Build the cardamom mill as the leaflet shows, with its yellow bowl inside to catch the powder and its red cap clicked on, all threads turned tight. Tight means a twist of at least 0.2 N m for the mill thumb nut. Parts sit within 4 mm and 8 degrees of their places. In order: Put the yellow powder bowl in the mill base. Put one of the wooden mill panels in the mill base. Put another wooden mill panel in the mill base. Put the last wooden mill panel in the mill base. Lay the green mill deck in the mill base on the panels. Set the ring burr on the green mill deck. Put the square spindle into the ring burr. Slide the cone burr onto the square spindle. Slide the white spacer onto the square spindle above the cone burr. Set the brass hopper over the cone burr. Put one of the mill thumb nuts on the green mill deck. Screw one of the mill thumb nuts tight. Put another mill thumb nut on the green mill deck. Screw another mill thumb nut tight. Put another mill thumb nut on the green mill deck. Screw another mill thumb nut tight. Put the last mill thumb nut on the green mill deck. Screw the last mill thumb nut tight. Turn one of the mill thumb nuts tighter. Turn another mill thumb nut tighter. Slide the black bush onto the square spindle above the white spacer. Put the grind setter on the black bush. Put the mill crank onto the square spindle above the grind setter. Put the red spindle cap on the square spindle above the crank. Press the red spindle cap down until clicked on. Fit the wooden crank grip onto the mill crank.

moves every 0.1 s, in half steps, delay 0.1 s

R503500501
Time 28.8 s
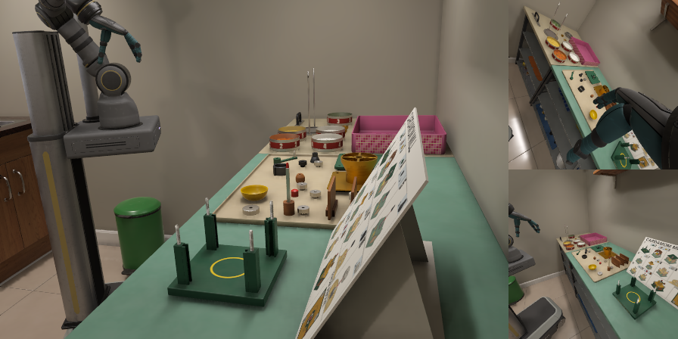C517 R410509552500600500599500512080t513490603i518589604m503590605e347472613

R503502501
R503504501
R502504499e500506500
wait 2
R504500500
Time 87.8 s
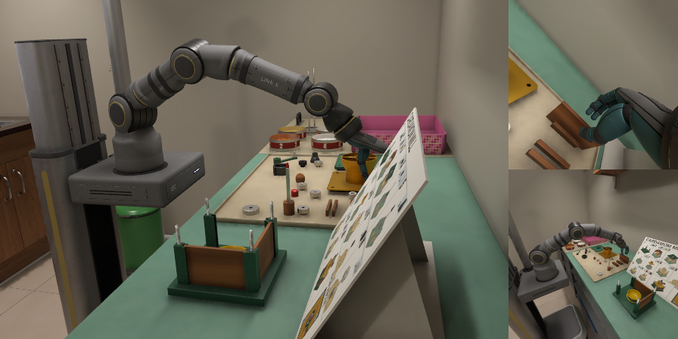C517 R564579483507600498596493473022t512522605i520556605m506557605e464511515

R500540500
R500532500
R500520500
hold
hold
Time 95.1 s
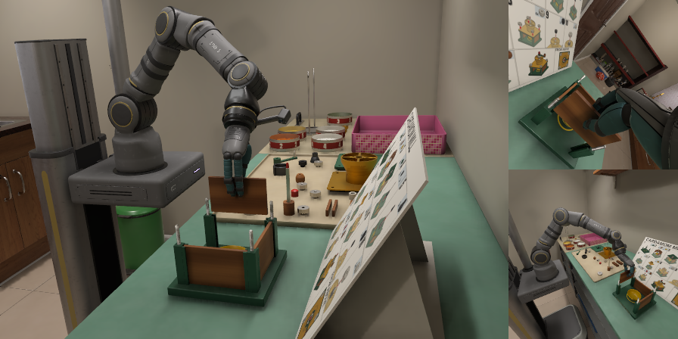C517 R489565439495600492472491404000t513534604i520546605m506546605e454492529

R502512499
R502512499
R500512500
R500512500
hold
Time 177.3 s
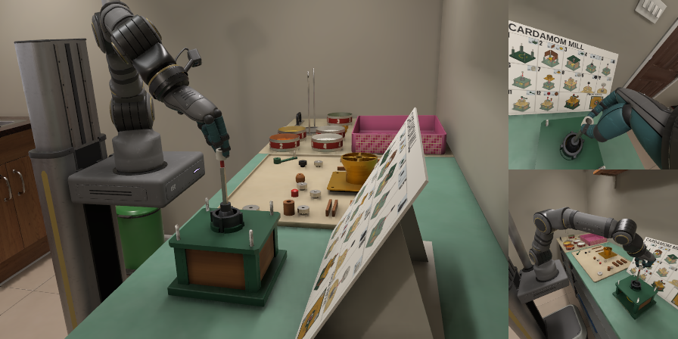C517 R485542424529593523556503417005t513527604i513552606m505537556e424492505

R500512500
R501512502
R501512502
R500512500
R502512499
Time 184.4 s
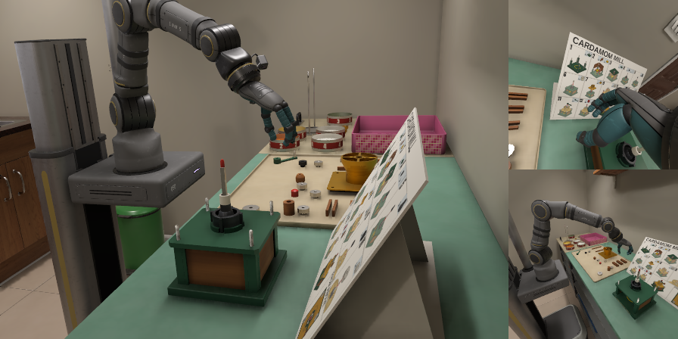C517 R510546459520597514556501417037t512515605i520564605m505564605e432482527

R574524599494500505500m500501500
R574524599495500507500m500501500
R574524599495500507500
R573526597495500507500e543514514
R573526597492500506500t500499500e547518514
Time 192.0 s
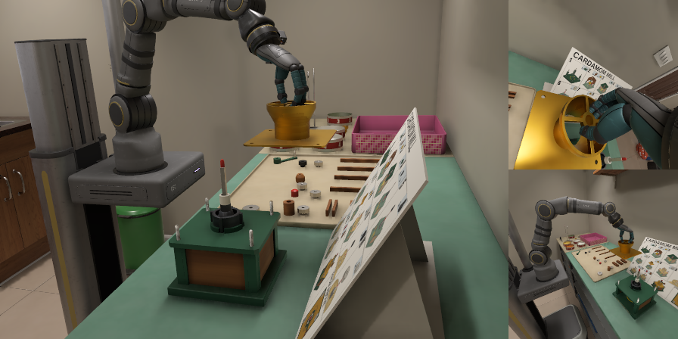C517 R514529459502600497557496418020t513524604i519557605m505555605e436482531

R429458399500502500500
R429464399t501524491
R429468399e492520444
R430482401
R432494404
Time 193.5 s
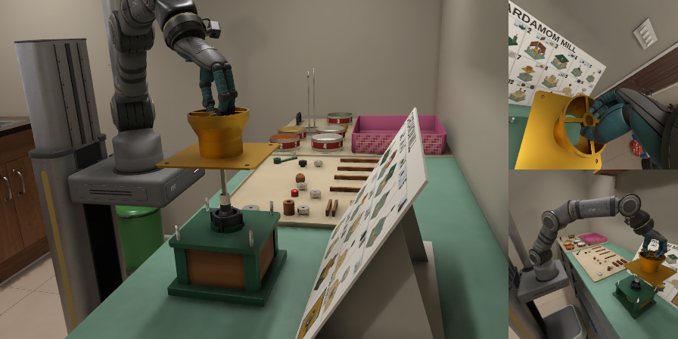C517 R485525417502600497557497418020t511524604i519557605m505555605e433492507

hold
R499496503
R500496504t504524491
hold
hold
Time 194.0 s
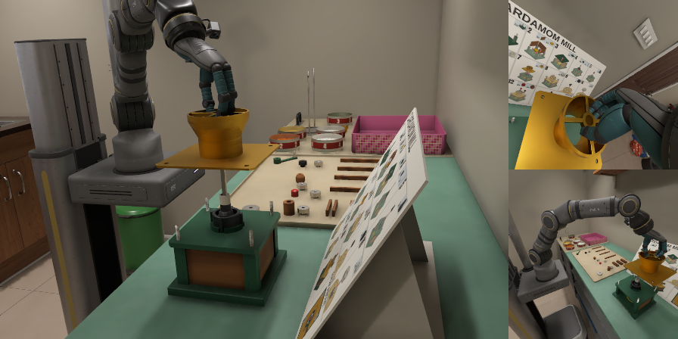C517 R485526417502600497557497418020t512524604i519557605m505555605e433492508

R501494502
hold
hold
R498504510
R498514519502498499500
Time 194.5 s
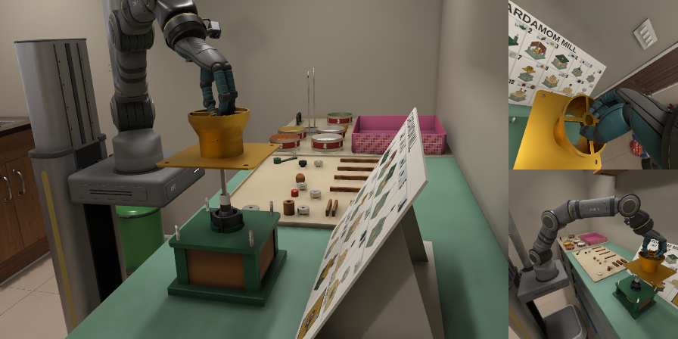C517 R485526417502600497557497418020t512524604i519557605m505555605e433492508

R496528531503496501500
R496538538503494501500
R496546531503494501500
R496550520
R497552508
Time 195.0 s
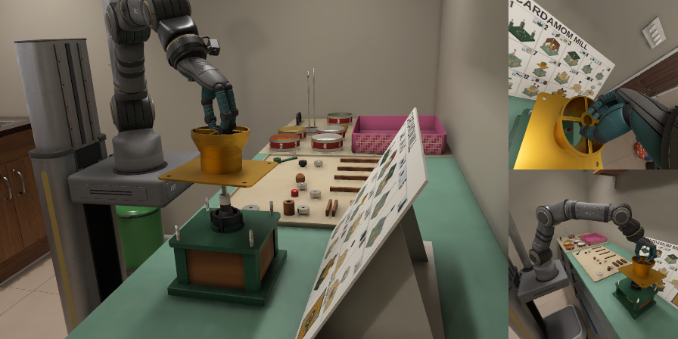C517 R484534424502600499560498420019t513524604i519557605m505555605e430488513

R499552503
R501544502
R500538500
R500530500
R500526500
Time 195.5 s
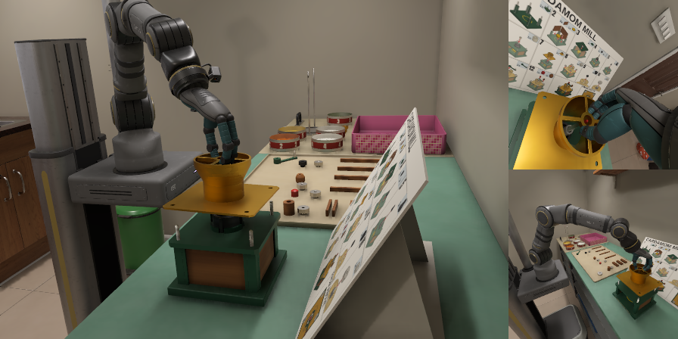C517 R484546424502600499560498420019t513524604i519557605m505555605e430488513

R501520502
R501518502
R501510502
hold
hold
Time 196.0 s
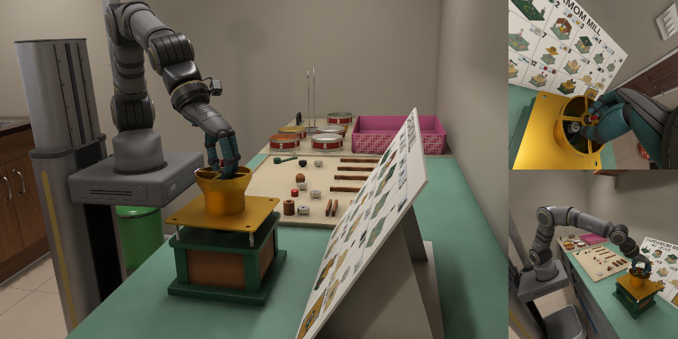C517 R484551424502600499560498420019t513524604i519557605m505555605e430488512

Rt501524491i500491498
hold
hold
R500492500
R500488500
hold
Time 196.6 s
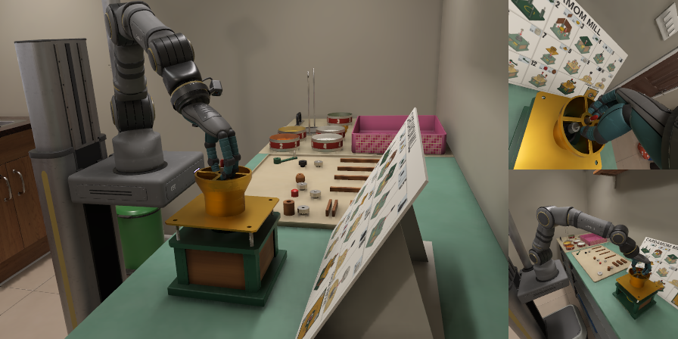C517 R484551424502600499560498420019t512524604i519557605m505555605e430488512

hold
hold
R501492502
R501488502
hold
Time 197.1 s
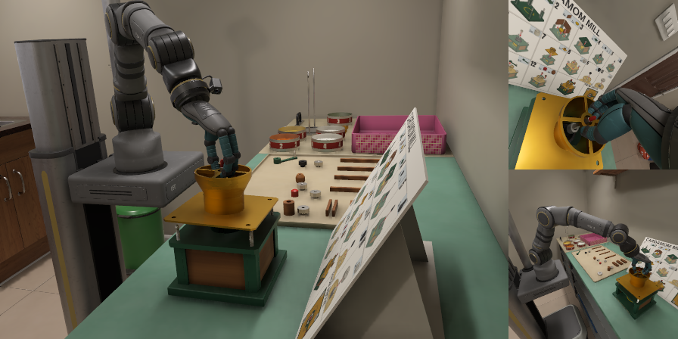C517 R484550424502600499560498420019t512524604i519557605m505555605e430488512

hold
hold
R499498498504500496500
R498498496507500492500
hold
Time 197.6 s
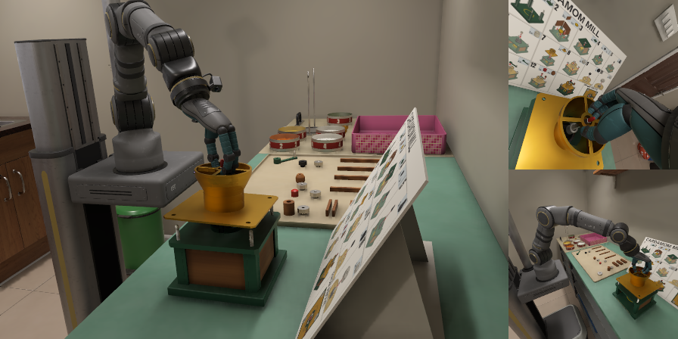C517 R484549424502600500560499420019t512524604i519557605m505555605e430488512

R497498499503500496500
hold
hold
hold
R503496501
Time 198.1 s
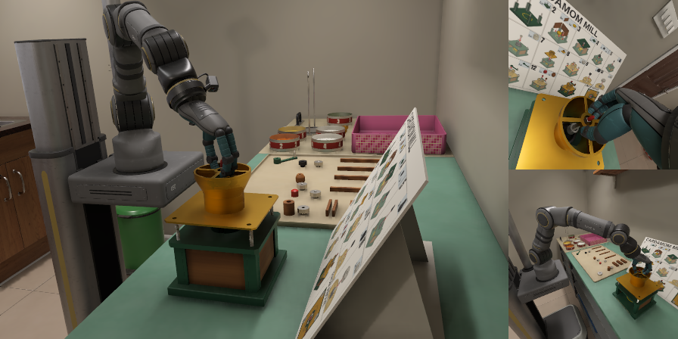C517 R484550424506600503560499420019t512524604i519557605m505555605e429489511

R504498503
R504498503
hold
R501496502
Rt503524491m499485493
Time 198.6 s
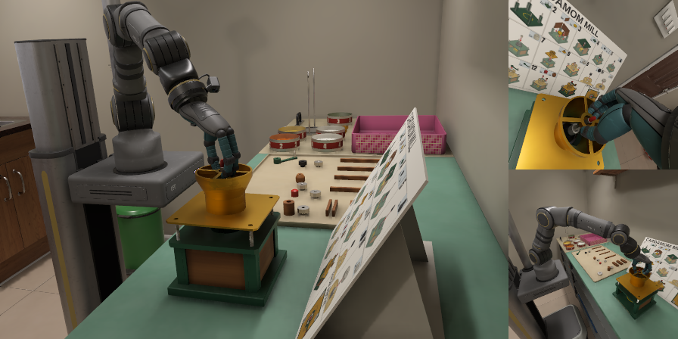C517 R484550424506600503560499420019t512524604i519557605m505555605e429489511

hold
hold
R501500502
R501504502
R501506502
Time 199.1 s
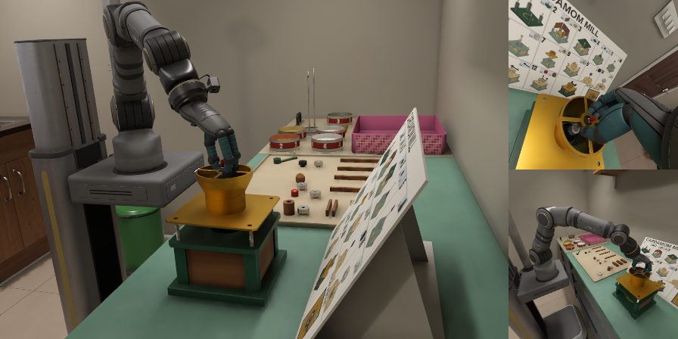C517 R485550424506600503560499420019t512524604i519557605m505555605e429489511

R500506500
R500508500
R500508500
hold
hold
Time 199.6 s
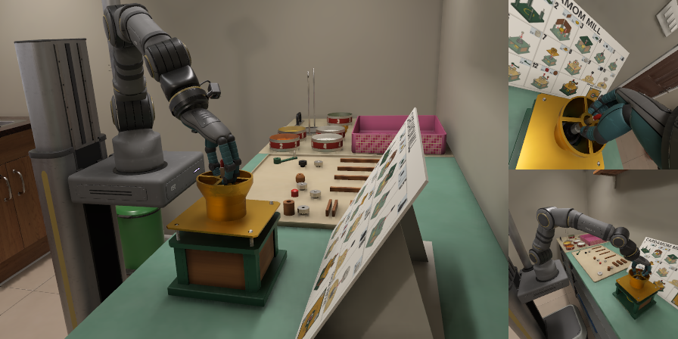C517 R485553424506600503560499420019t512524604i519557605m505555605e429489510

R501496502
hold
hold
hold
R500498500
R500502500501500497500
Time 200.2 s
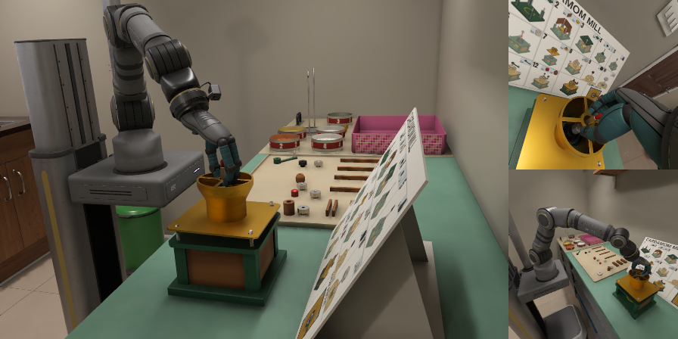C517 R485554424506600503560499420019t512524604i519557605m505555605e429489510

R500506500
R498508501
R498508501502500499500
R499508498
R499506498501498497500
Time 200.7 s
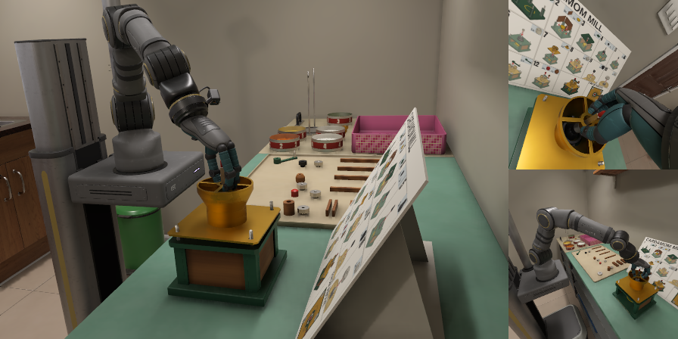C517 R484556424507600504560499420019t512524604i519557605m505555605e429490509

R500506500
R498506501
R500506500502500499500
hold
R500500500
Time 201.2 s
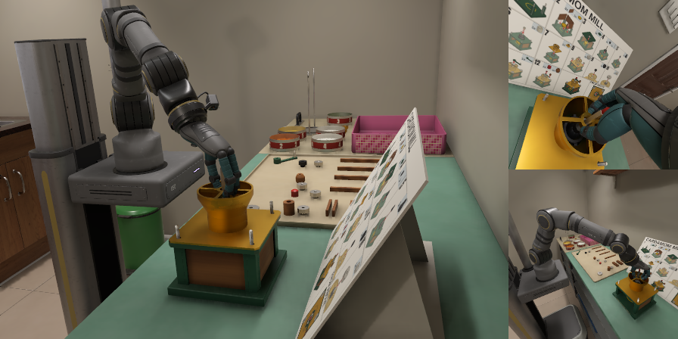C517 R484558424508600505560499420019t512524604i519557605m505555605e428491508

hold
R500496500
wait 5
R500500500t502516495i500494498m500490496
Rt500504499i500499499m500498499
Rt500499500i500501500m500501500
Rt500499500i500502500m499501500
Rt500498500i500502500m499502500
Rt500498500i500503500m500502500
Rt500492500i500507501m500507500
Rt500492500i501508501m500507500
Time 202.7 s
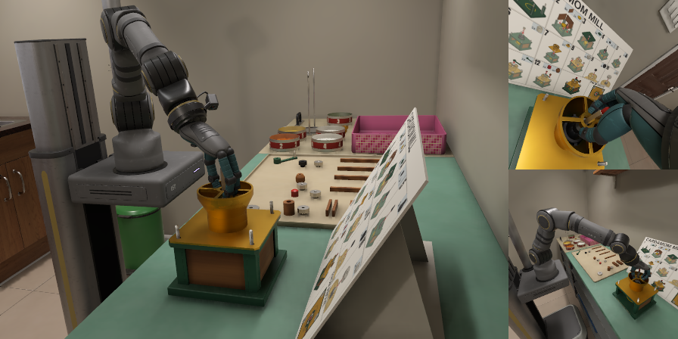C517 R484558424508600505560499420025t512521605i519559605m505558606e428491508

Rt500495500i501504500m500505500
Ri501499500m500501500
hold
Ri500498500
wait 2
R501488502
R501476502
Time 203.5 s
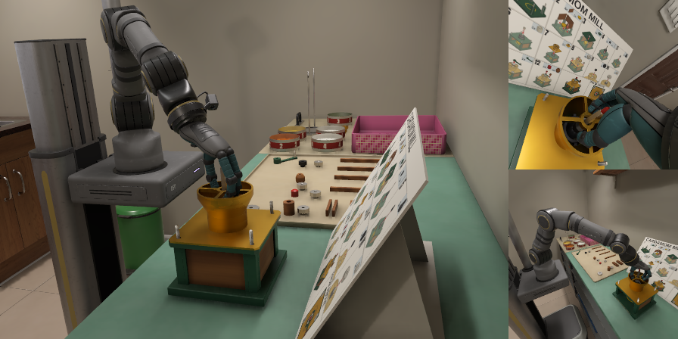C517 R484558424508600505560499420037t512514605i520564606m505564606e428491508

R500460500
R500450500
R502444499
R503444501
R503452501
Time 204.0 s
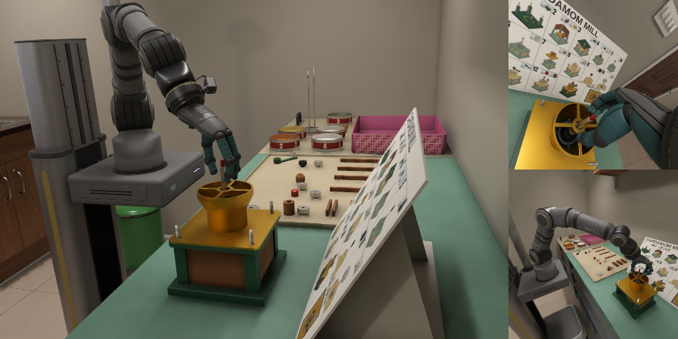C517 R484551424508600505560499420037t512514605i520564606m505564606e428489510

R500464500
R500480500
hold
hold
hold
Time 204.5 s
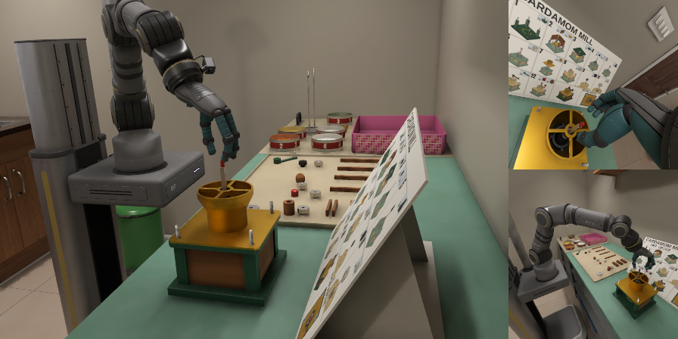C517 R484542424508600505560499420037t512514605i520564606m505564606e428489511

hold
hold
hold
R502500499
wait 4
Rt500498501i499504501m500496498
Rt500490501i497512501m499485489
Rt501481500i496520500m499474473
Rt501479498i495521497m500478465
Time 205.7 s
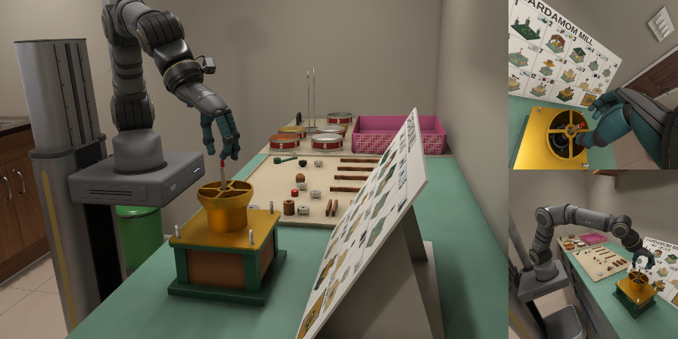C517 R484542424508600505560499420041t512509606i518571607m504554599e428489511

Rt500484498i495514497m501488472
Rt500491498
Rm501498494
Rm500500495
Rt500506501i500497501
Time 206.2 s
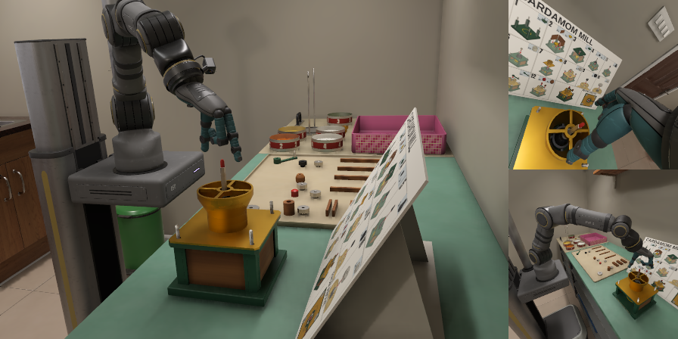C517 R484542424508600505560499420060t513490603i513589604m505536566e428489511

R507502510t500512501i500491501
R516506523498502501500t500515501i500489501
R525512541498504501500t500512500i500488500
R535518556498504501500t500511500i500488500
R545528572499506503500t500506500i500487500
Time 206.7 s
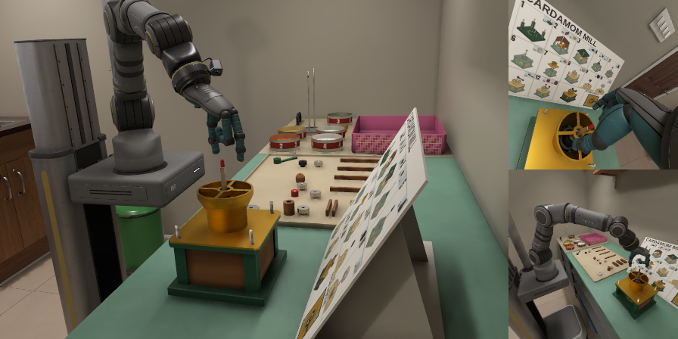C517 R487544429508600504559499419038t513505605i513576605m505537562e429487514

R553536583499506503500t500507500i500494500
R556544590497506504500i500495500
R555552591497506504500t500503500
R555556591500506504500t500500499i500497500
R556558589500506504500t501509499i501489499m500500498
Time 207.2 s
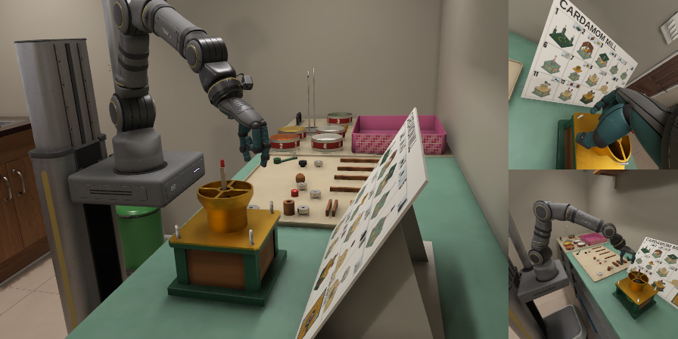C517 R499554448506600502555498417025t513513605i513565605m505537562e432483524

R556558589500506504500t500503500i500497500m501500500
R556560589499508503500t500500501i500502500m500500501
R553562588499508503500m500500501
R552566586499508503500
R552568581497506504500t500499500
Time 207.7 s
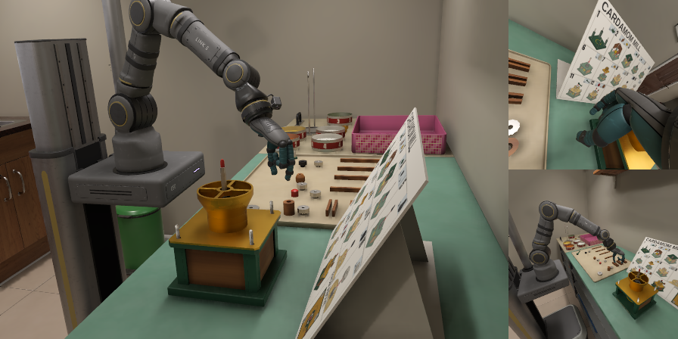C517 R511568469503600501551500414023t513515605i513564605m505536562e440483531

R548570579497506504500
R544564570499506503500
R536556558499506503500
R526544543
R517532530
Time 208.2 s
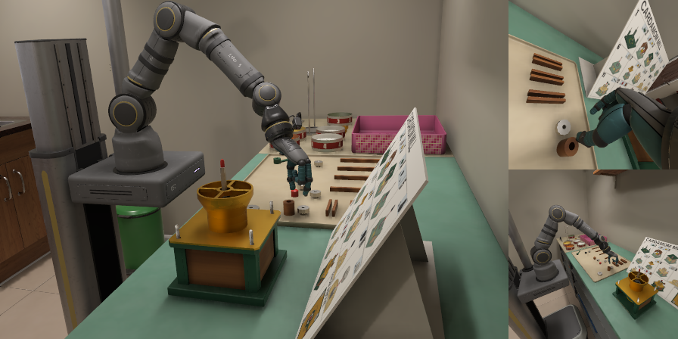C517 R521582485500600500547500412024t513514605i513564605m505536562e452488539

R510518515500502500500
hold
hold
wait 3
R500508500
R502520499
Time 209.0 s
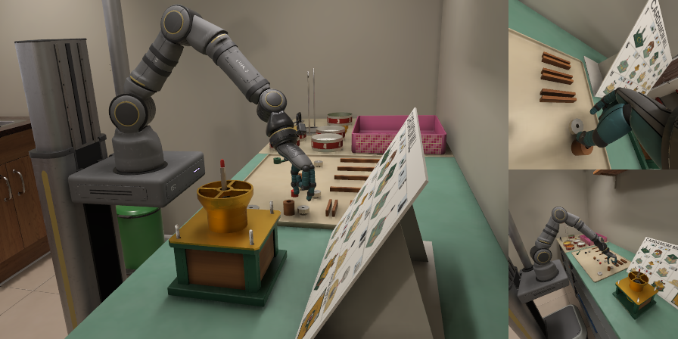C517 R523586488500600500546500411024t513514605i513564605m505536562e456490542

R503532501e516514496
R503538501502500499500e521516496
R500534500
R499528498
R500516500
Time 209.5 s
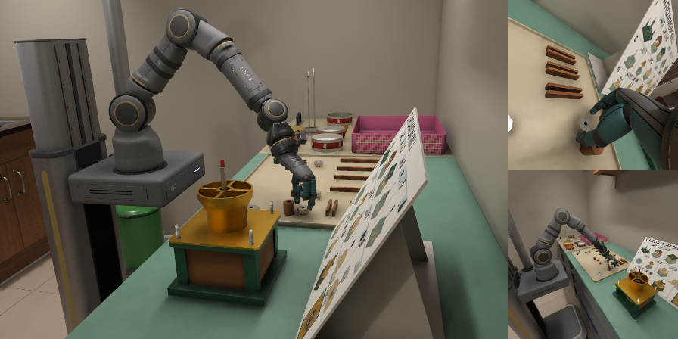C517 R524592488500600500546500411024t513514605i513564605m505536562e460493542

hold
hold
Rt500504500i500498500
R499500498t500506500i500496500
Rt500506500i500496500
Rt500506500i500496500
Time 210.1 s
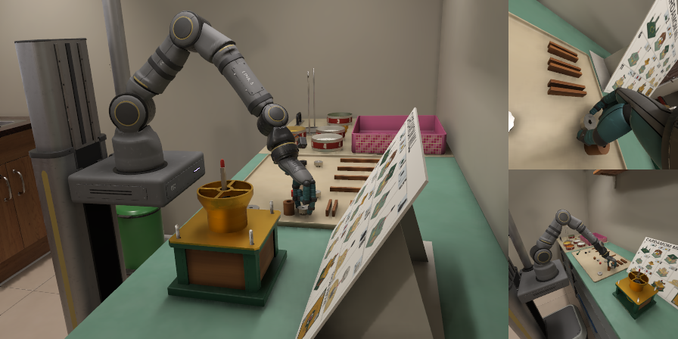C517 R524594488500600500546500411019t513518605i513562605m505536562e461494542

Rt500505500i500496500
Rt500505500i500496500
Rt500505500i500496500
Rt500502499i500499500
Rt500505498i500495499m500500499
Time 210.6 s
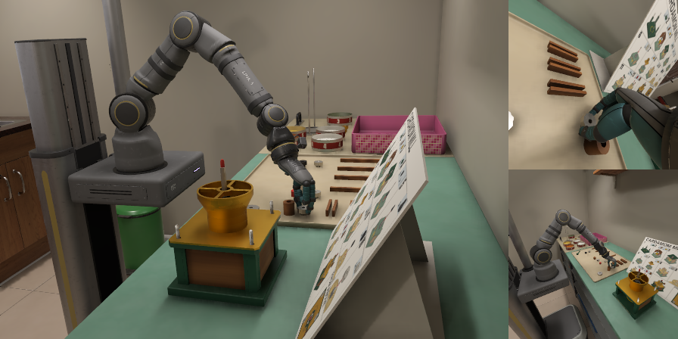C517 R523594488500600500546500411012t513523605i513559605m505536562e461494542

Rt500509497i501490498m500500497
Rt500510497i501489497
Rt501510497i502489497m500500497
Rm500500497
Rt501511497
